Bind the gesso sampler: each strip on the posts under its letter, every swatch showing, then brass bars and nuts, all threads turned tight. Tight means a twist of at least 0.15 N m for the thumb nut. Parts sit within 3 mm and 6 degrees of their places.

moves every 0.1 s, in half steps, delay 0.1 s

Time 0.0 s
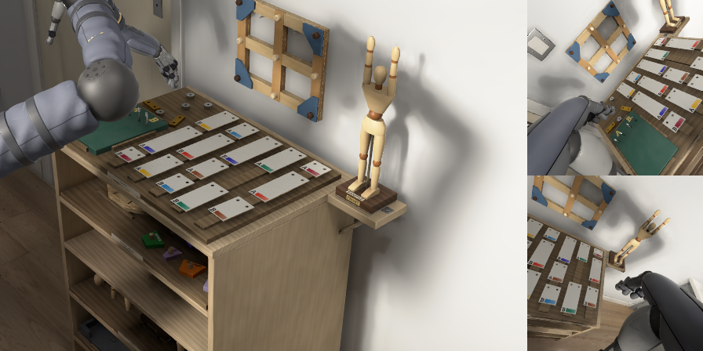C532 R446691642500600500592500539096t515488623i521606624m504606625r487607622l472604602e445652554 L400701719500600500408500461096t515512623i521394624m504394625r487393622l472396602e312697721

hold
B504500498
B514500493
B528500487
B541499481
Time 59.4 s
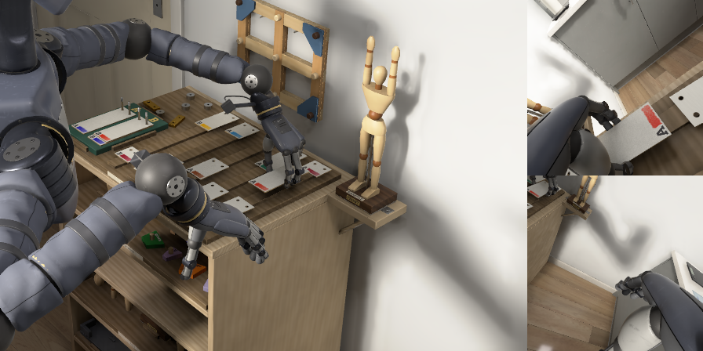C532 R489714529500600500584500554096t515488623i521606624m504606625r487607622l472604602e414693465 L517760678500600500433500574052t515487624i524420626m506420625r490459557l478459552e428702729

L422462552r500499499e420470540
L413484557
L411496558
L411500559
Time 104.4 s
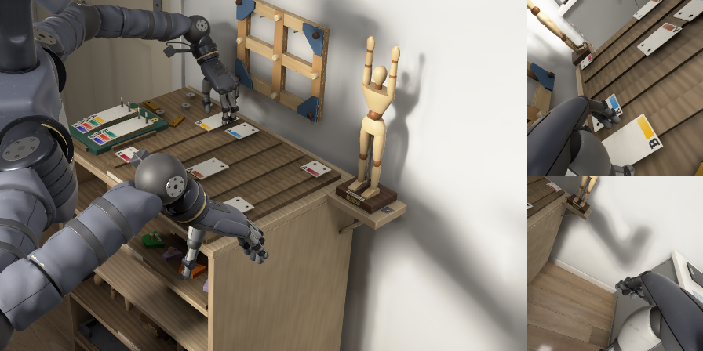C532 R489714530500600500584500554096t515488623i521606624m504606625r487607622l472604602e414693465 L480768754500600500433500574060t515491624i524415625m506415625r490460566l479461559e401700738

L500514500
L500508500
hold
hold
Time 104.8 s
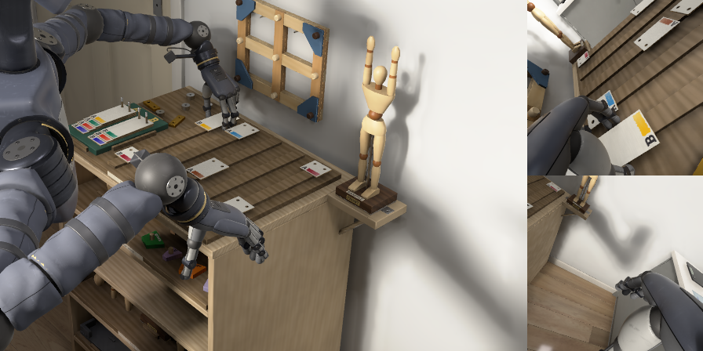C532 R489714530500600500584500554096t515488623i521606624m504606625r487607622l472604602e414693465 L480771754500600500433500574061t515491624i524415625m507415625r490460566l479461559e401701738

Lt500495500i500504500m500504500
Li500505500m500505500
Lt500495500i500505500m500505500
Lt500501500i500501500m500505500
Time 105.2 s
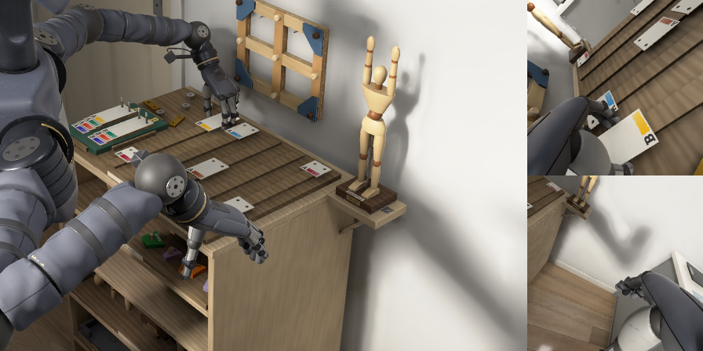C532 R489714530500600500584500554096t515488623i521606624m504606625r487607622l472604602e413693465 L480771754500600500433500574054t515488624i524419625m507418625r490460566l479461559e401701738

Lm500505500
Lt500497500i500502500m500501500
Lt501490499i499504500m500502499r500499498l500500499
Lt501485499i499506500m500505499r500500497l500500497
Lr500500497
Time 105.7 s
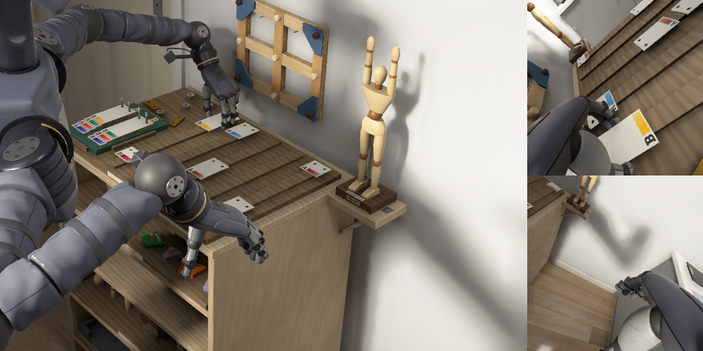C532 R489714530500600500584500554096t515488623i521606624m504606625r487607622l472604602e413693465 L480771754500600500433500574052t515486624i524419626m507419625r490460564l479461558e401701738

Lt500487499i500508499m499507499r500500497l501500497
Lr500500497
Lr500500497l501499498
Lr500500497l500500498
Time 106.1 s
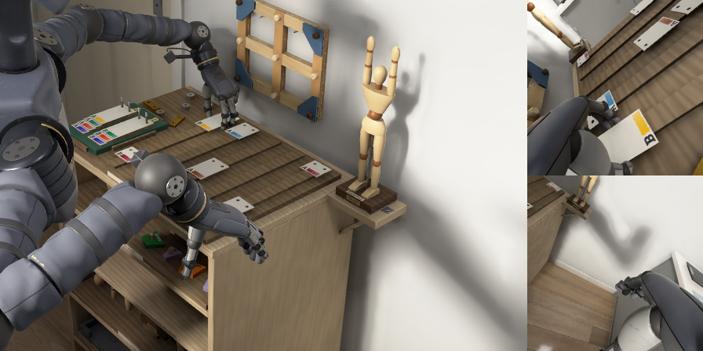C532 R489714530500600500584500554096t515488623i521606624m504606625r487607622l472604602e414693465 L480771754500600500433500574052t515486625i524420625m506420625r490460560l479460555e401701738

hold
L500494500r500499498l500500498
L500484500
L500468500
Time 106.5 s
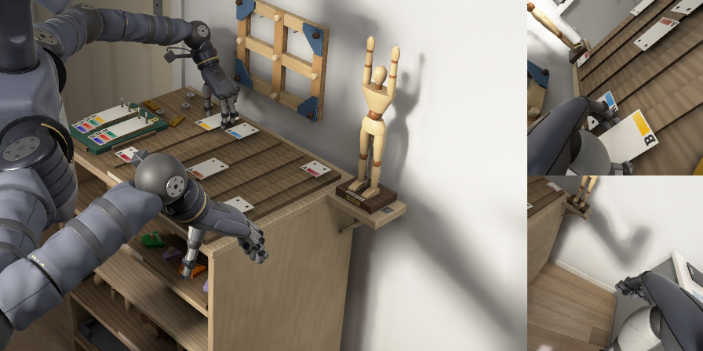C532 R489714530500600500584500554096t515488623i521606624m504606625r487607622l472604602e414693465 L480769754500600500433500574052t515486625i524420625m506420625r490459558l479460552e401700738

L493454498r500499499l500499499
L475438493
L452432485
L424448476r499499499l500499499
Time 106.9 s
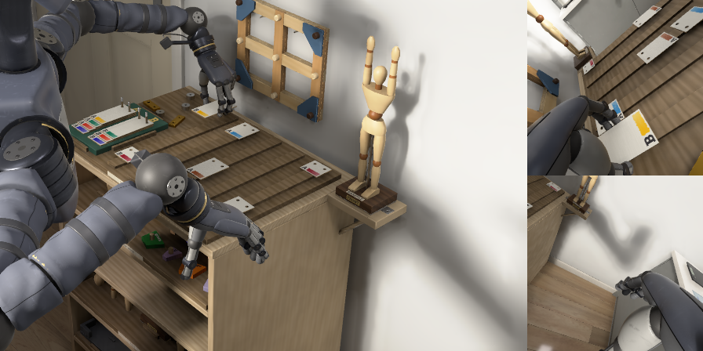C532 R489714530500600500584500554096t515488623i521606624m504606625r487607622l472604602e414693465 L475757753500600500433500574052t515486625i524420625m506420625r490458557l478459552e392695739

L406472471
L399490469
L399498469e406456484
L401500469e410464477
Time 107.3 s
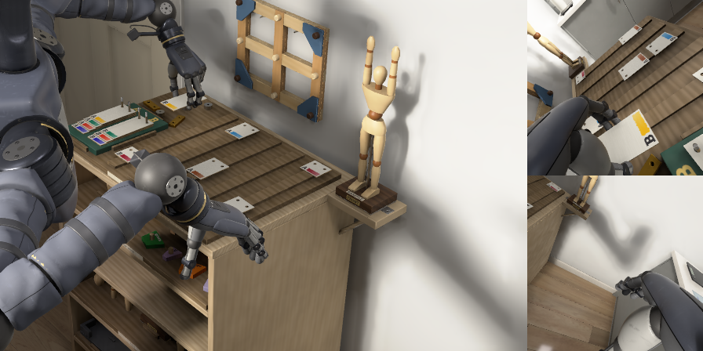C532 R489714530500600500584500554096t515488623i521606624m504606625r487607622l472604602e414693465 L454753746500600501433500574052t515486625i524420625m506420625r490458556l478458551e370685737

L401502469e414462469
L401504469e421460465
L404508470
L429514477
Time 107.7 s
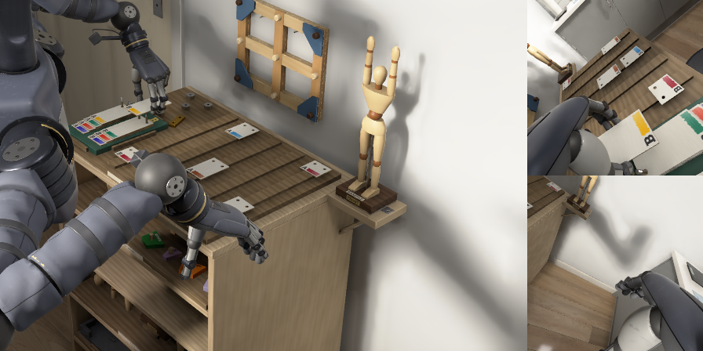C532 R489714530500600500584500554096t515488623i521606624m504606625r487607622l472604602e414693465 L432754739500600501433500574052t515486625i524420625m506420625r490458556l478458551e352677730

L454520486
L480516495
L494506500
hold
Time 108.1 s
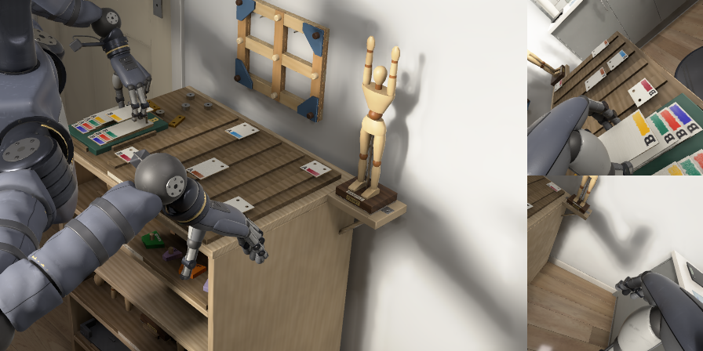C532 R489714530500600500584500554096t515488623i521606624m504606625r487607622l472604602e414693465 L426757738500600500433500574052t515486625i524420625m506420625r490458556l478458551e349675728

hold
L500504500
L499508502500498500500
L499508502
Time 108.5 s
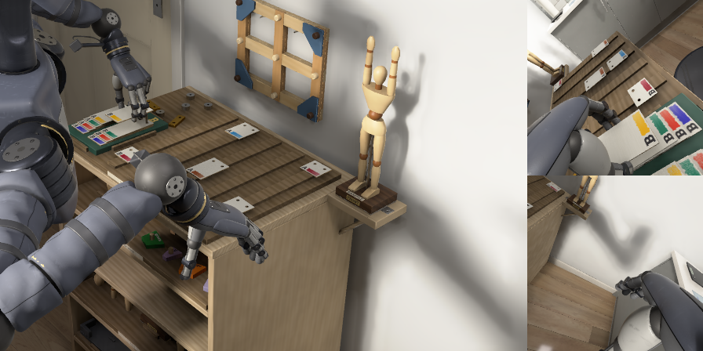C532 R489714530500600500584500554096t515488623i521606624m504606625r487607622l472604602e414693465 L426758738500600500433500574052t515486625i524420625m506420625r490458556l478458551e349675728

L500506500
hold
L500502500
L500504500
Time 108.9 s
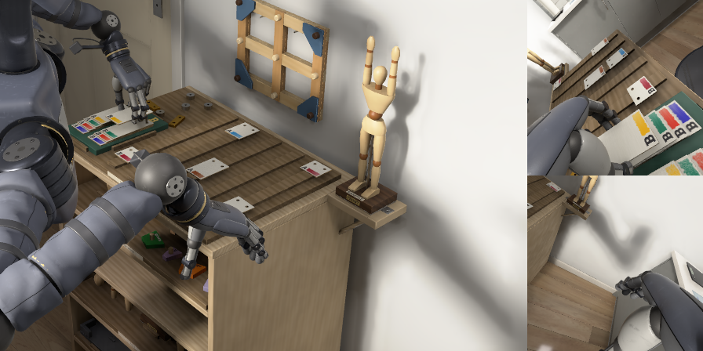C532 R489714530500600500584500554096t515488623i521606624m504606625r487607622l472604602e414693465 L426759738500600500432500574052t515486625i524420625m506420625r490458556l478458551e349675728

L500504500
hold
hold
L500512500
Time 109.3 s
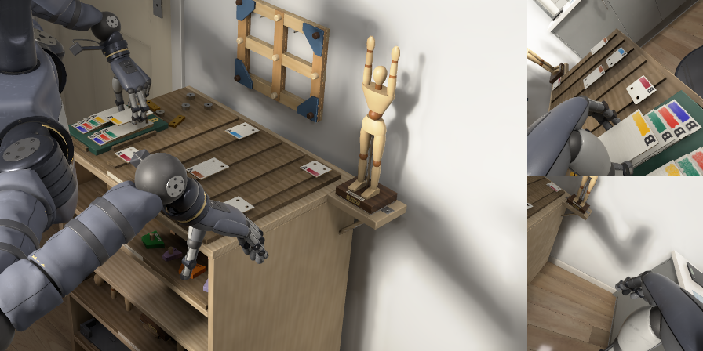C532 R489714530500600500584500554096t515488623i521606624m504606625r487607622l472604602e414693465 L426759738500600500432500574052t515486625i524420625m506420625r490458556l478458551e349675728

L500526500
L500532500
L500530500
L500518500
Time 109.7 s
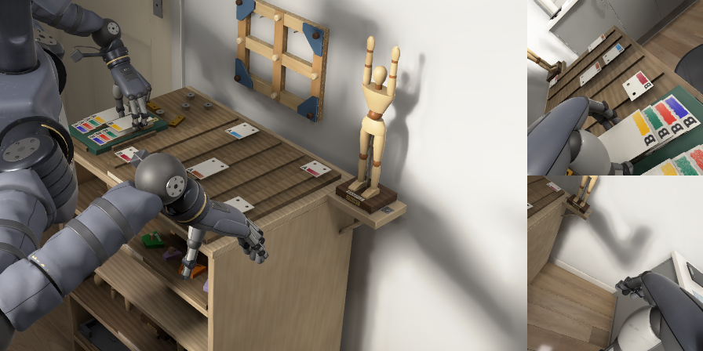C532 R489714530500600500584500554096t515488623i521606624m504606625r487607622l472604602e414693465 L426766738500600500433500574052t515486625i524420625m506420625r490458556l478458551e351677729

hold
hold
hold
L500500500t501490499i499505500m501505499
Lt500497500i500502500m500502500
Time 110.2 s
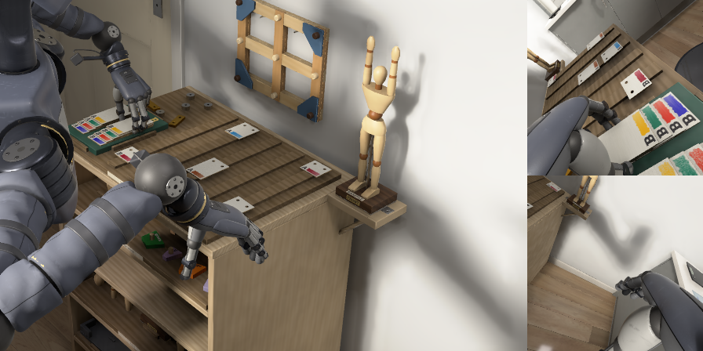C532 R489714530500600500584500554096t515488623i521606624m504606625r487607622l472604602e414693465 L426766738500600500432500574052t515486625i524420625m506420625r490458556l478458551e352677730

Lt500501500i500499500m500499500
L500500500t500502500i500498500m499498500
Lt500503500i500497500m500496500
hold
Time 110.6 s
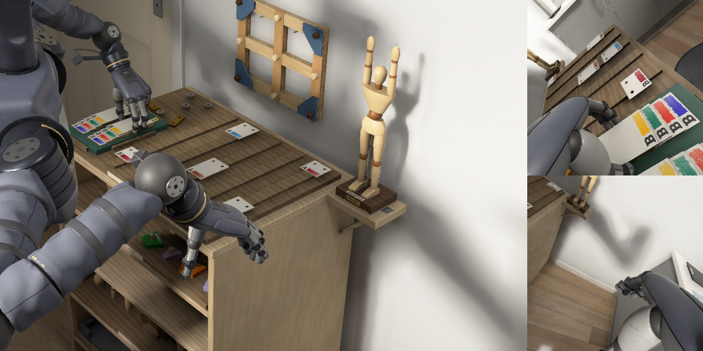C532 R489714530500600500584500554096t515488623i521606624m504606625r487607622l472604602e414693465 L426766738500600500433500574056t515489625i524418625m506418626r490458556l478458551e352677730

L500496500m500499500r500501501l500501501
L500476500r500503503
L503456497r500501506l501502505
L520442482r500501505l501501503
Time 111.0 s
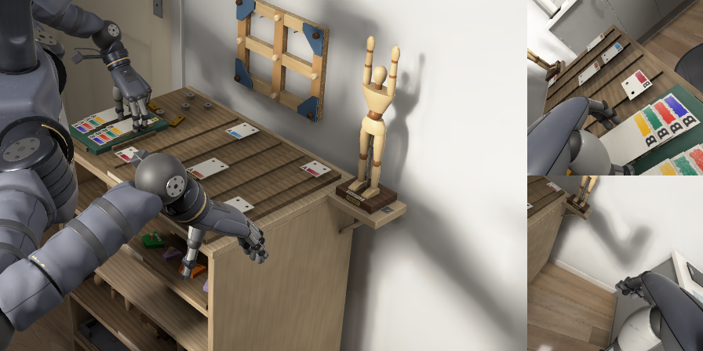C532 R489714530500600500584500554096t515488623i521606624m504606625r487607622l472604602e414693465 L426761738500600500432500574059t515491625i524417625m506416626r490460559l478460553e350676728

L541442463l501501505
L562462448t500499500r500500502l500501504
L577488436r500500502
L584504432r500500502
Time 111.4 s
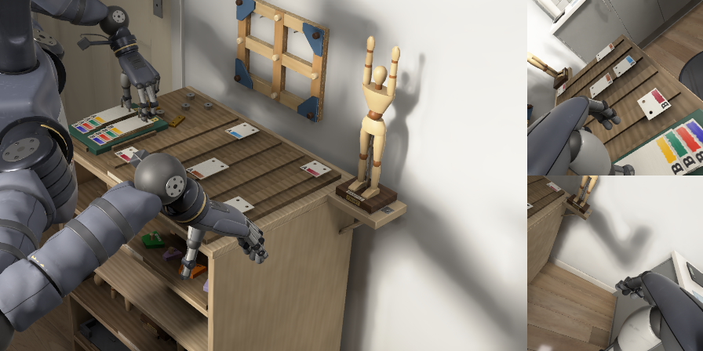C532 R489714529500600500584500554096t515488623i521606624m504606625r487607622l472604602e414693465 L436753729500600500433500574059t515490625i524417625m506416626r490460563l478461558e354676730

L584508430r500500502l501500501
L582508430r500500502
L582508430500500500500
L582506430
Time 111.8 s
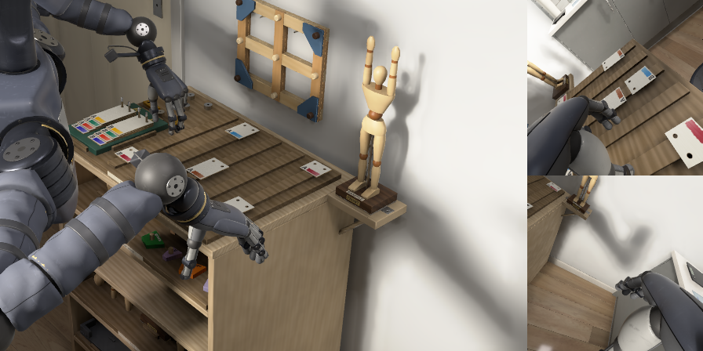C532 R489714530500600500584500554096t515488623i521606624m504606625r487607622l472604602e414693465 L454755714500600500433500574059t515490625i524417625m506416626r490460566l479461559e368683737

L582510430
L578520433
L570532440
L548540459
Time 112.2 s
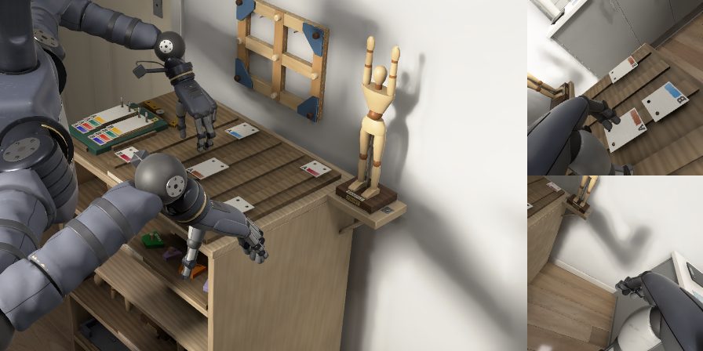C532 R489714530500600500584500554096t515488623i521606624m504606625r487607622l472604602e414693465 L472758699499600500433500574059t515490625i524417625m506416626r490460566l479461559e386694739

L523542479
L506526492
hold
hold
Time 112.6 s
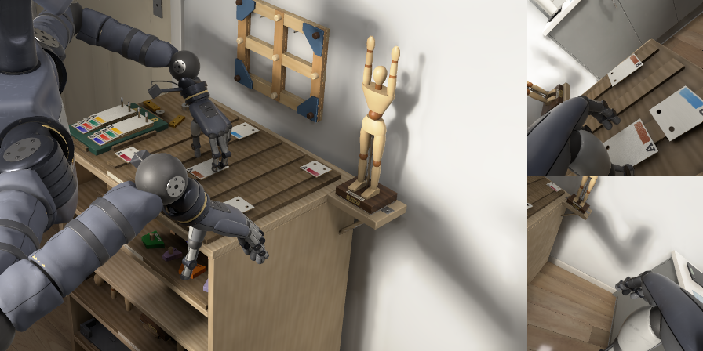C532 R489714530500600500584500554096t515488623i521606624m504606625r487607622l472604602e414693465 L477765694500600500433500574059t515490625i524417625m506416626r490460566l479461559e390698739

L500500500
L500502500t500501500i500499500m500499500
L501512502e504494501
L501520504500502500500e508500500
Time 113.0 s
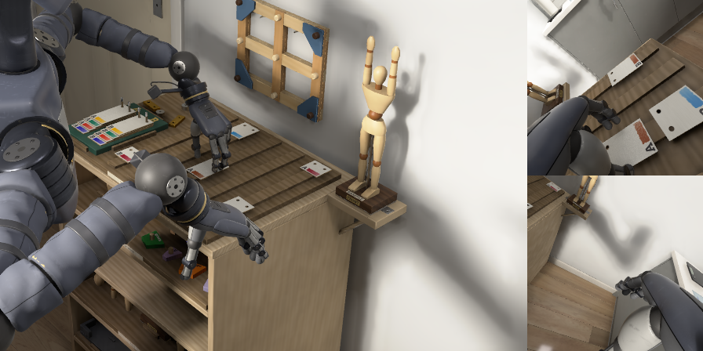C532 R489714530500600500584500554096t515488623i521606624m504606625r487607622l472604602e414693465 L476766694500600500433500574060t515490625i524416625m506416626r490460566l479461559e390697739

L502522501
L500520500
L500514500
L500508500
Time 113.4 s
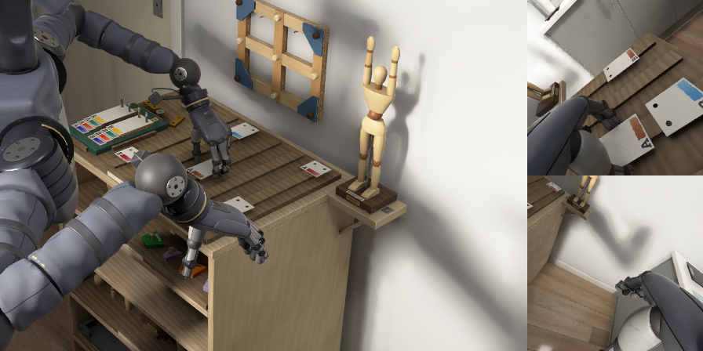C532 R489714530500600500584500554096t515488623i521606624m504606625r487607622l472604602e414693465 L477770695500600500433500574060t515491625i524416625m506416626r490460566l479461559e392698739

L500504500
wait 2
Lt500496500i500505500m500505500
hold
Li500505500
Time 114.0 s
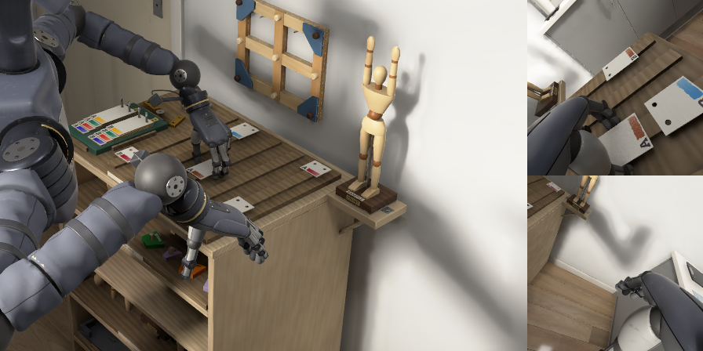C532 R489714530500600500584500554096t515488623i521606624m504606625r487607622l472604602e414693465 L477771694500600500433500574057t515489625i524418625m506417625r490460566l479461559e392699739

Lt500501500i499500500m500505500
Lm500505500
Lm500505500
Lm500505500
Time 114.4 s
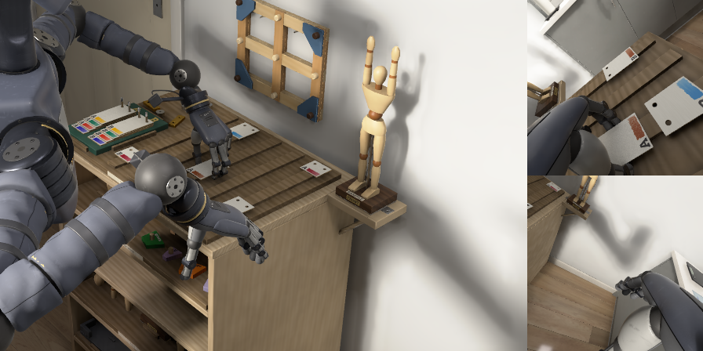C532 R489714529500600500584500554096t515488623i521606624m504606625r487607622l472604602e414693465 L477770694500600500433500574055t514490625i523419625m506420626r490460566l479461559e392699739

Lt501496500i500502500m500502500
Lt501491499i500504500m500504499r500499498l500499498
Lt501486498i500506499m500506498r500500497l501500497
Li500506499m500507498r500500497l501500497
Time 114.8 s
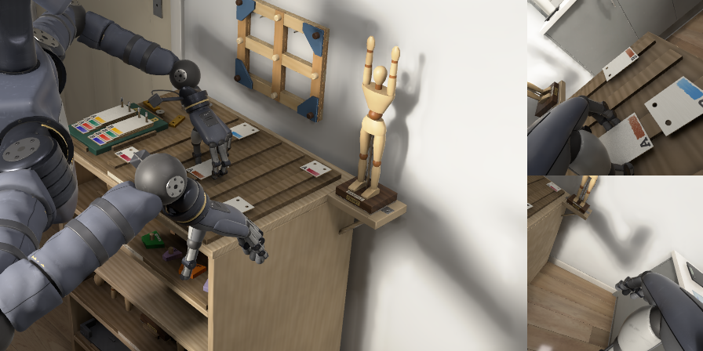C532 R489714530500600500584500554096t515488623i521606624m504606625r487607622l472604602e414693465 L477771694500600500433500574052t515487624i523420625m506420625r490460564l479461558e392699739

Lt500487499i500508499m500509498r500500497l501500497
Lr500500497
Lr500500497l500500498
Lm500508499r500499497l500500498
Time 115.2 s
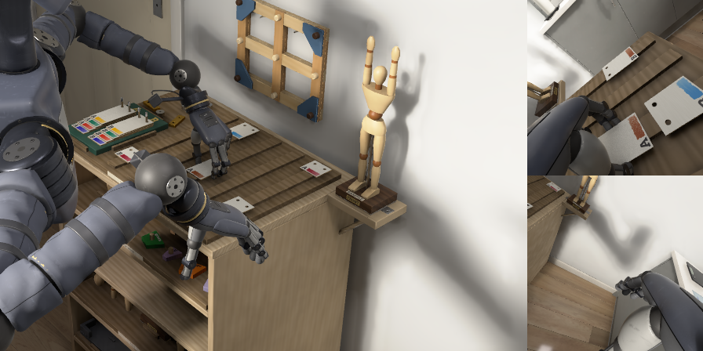C532 R489714530500600500584500554096t515488623i521606624m504606625r487607622l472604602e414693465 L477771694500600500433500574052t515488624i524421625m506421625r490460560l479461554e392699739

L500496500
L500490500r500499498l500499498
L500476500
L499460502
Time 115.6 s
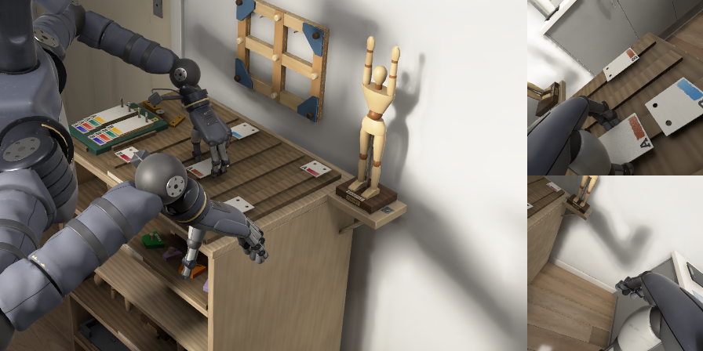C532 R489714530500600500584500554096t515488623i521606624m504606625r487607622l472604602e414693465 L477767695500600500433500574052t515488624i524421625m506422625r490459558l479460552e391698739

L487444512r500499498l500499499
L467430530
L448438549
L429464565r499498499l500499499
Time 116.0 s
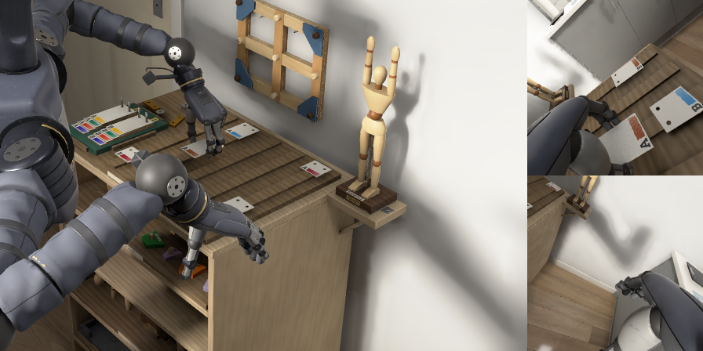C532 R489714530500600500584500554096t515488623i521606624m504606625r487607622l472604602e414693465 L470755701500600500433500574052t515488624i524421625m506422625r490458556l478459551e381691739

L421486573
L420496576
L420500576
L420502576
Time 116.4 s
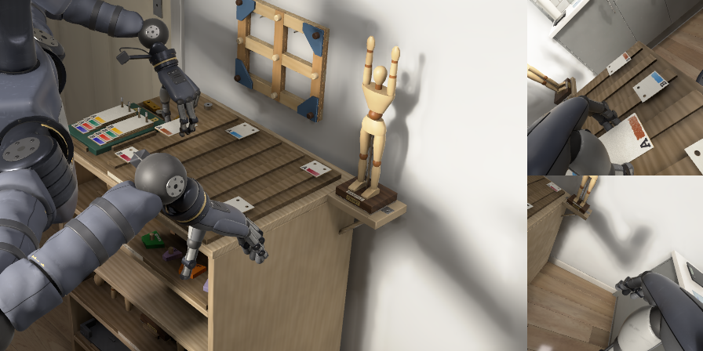C532 R489714530500600500584500554096t515488623i521606624m504606625r487607622l472604602e414693465 L451753719500600500433500574052t515488624i524421625m506422625r490457555l478458550e364681735

L420502576e445478477
L418502576
L420500576
L420500576
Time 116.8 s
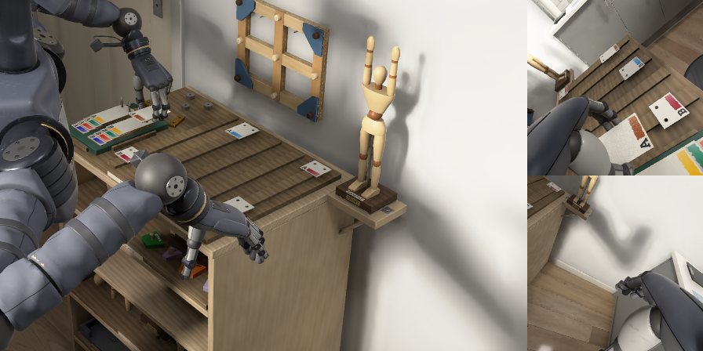C532 R489714530500600500584500554096t515488623i521606624m504606625r487607622l472604602e414693465 L435753734500600500433500574052t515488624i524421625m506422625r490457555l478458550e353676730

L422502575
L422506575
L431512564
L451518546
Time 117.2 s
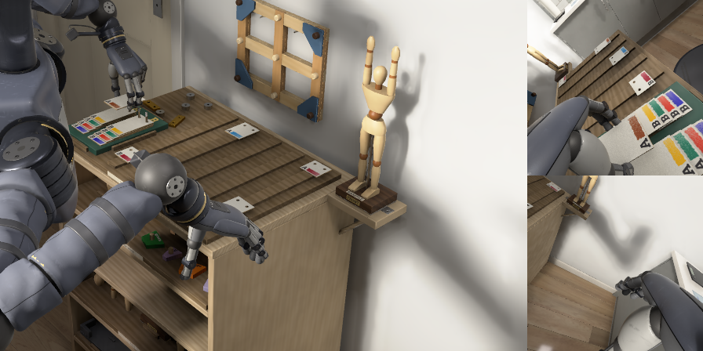C532 R489714530500600500584500554096t515488623i521606624m504606625r487607622l472604602e414693465 L419755749500600500433500574052t515488624i524422625m506422625r490457555l478458550e348675727

L472518527
L490510509
hold
hold
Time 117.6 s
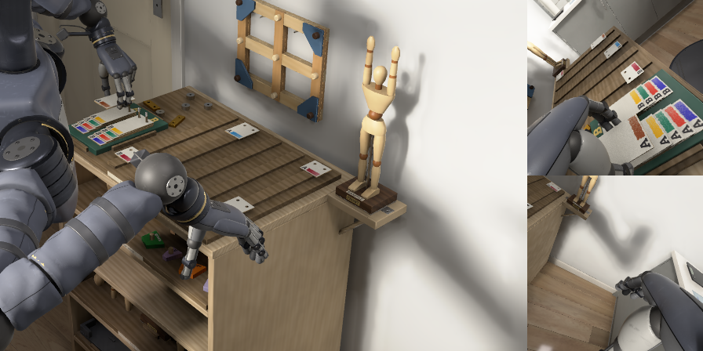C532 R489714530500600500584500554096t515488623i521606624m504606625r487607622l472604602e414693465 L415757753500600500433500574052t515488624i524422625m506422625r490457555l478458550e348675728

hold
L500504500
L502506499500498500500
L502506499t502486498
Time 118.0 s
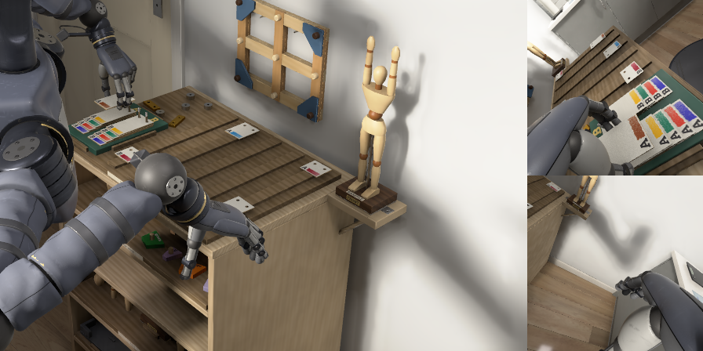C532 R489714530500600500584500554096t515488623i521606624m504606625r487607622l472604602e414693465 L415758753500600500433500574052t515488624i524422625m506422625r490457555l478458550e349675728

L500504500
L500504500
L500504500
L500504500
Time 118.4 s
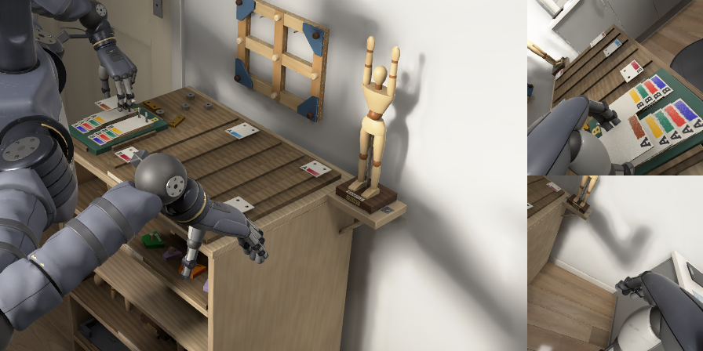C532 R489714530500600500584500554096t515488623i521606624m504606625r487607622l472604602e414693465 L415759753500600500433500574052t516488624i524421625m506422625r490457555l478458550e349676728

L500504500
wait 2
Lt500486499
hold
L500502500
L500512500
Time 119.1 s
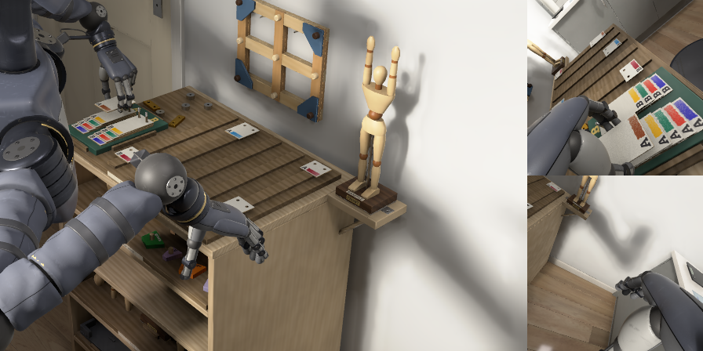C532 R489714530500600500584500554096t515488623i521606624m504606625r487607622l472604602e414693465 L415759753500600500433500574052t516488624i524421625m506422625r490457555l478458550e349676728

L500522500
L500526500
L500526500
L500516500
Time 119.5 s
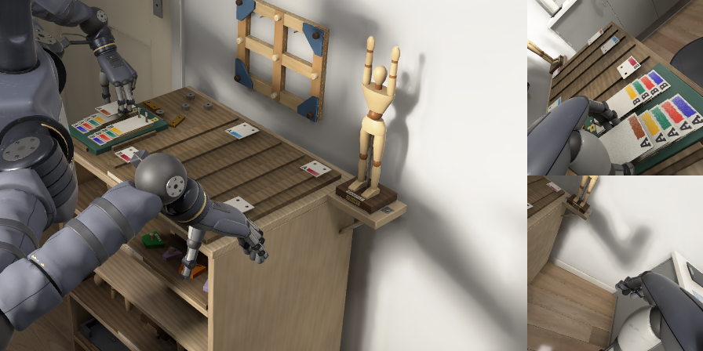C532 R489714530500600500584500554096t515488623i521606624m504606625r487607622l472604602e414693465 L415764753500600500433500574052t515488624i524421625m506422625r490457555l478458550e351677729

hold
hold
L498498501t500493500i499503500m500504500
Lt501500500i500500501m500501500
